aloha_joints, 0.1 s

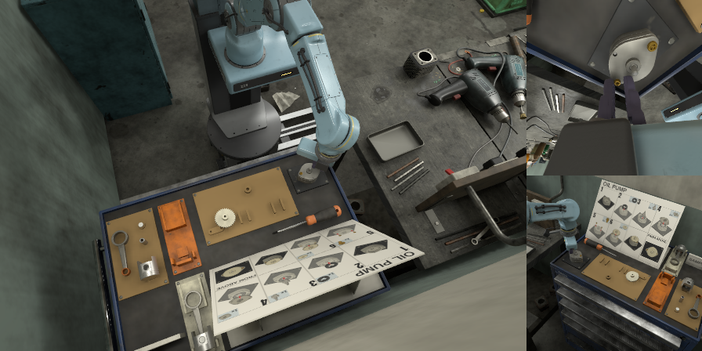R joints -2 44 -1 69 -22 78 23, 683 17 47, 0 -1 -100, -69 -73 0, 13. Torso joints 525. Base. Camera 988 -299 874, -37 17 -91, 35 94 3
[-0.037, 0.770, -0.018, 1.210, -0.380, 1.368, 0.394, 0.18, 0.525, 0.000, 0.000, 0.000]

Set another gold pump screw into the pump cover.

[-0.047, 0.770, -0.032, 1.196, -0.376, 1.388, 0.434, 0.18, 0.525, 0.000, 0.000, 0.000]
